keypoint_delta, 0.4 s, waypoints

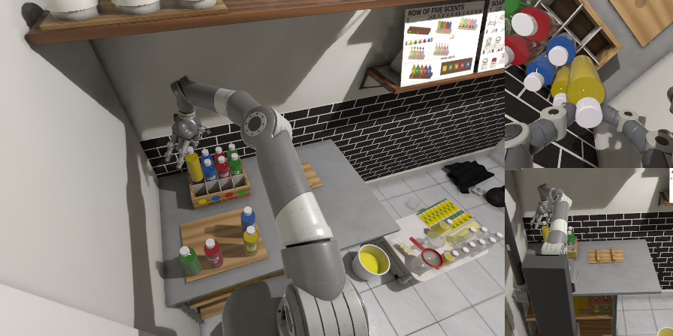R -272 715 719, -15 99 -2, -49 -9 -87, 24, tips 0 -25 175, 30 100 175, 0 22 177, -30 99 175. Base. Camera 1028, 0 76 65, 100 0 0

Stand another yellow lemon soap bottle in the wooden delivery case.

R500531499492499487506502513t500523490i500500500m500466483r500500500 B500500500
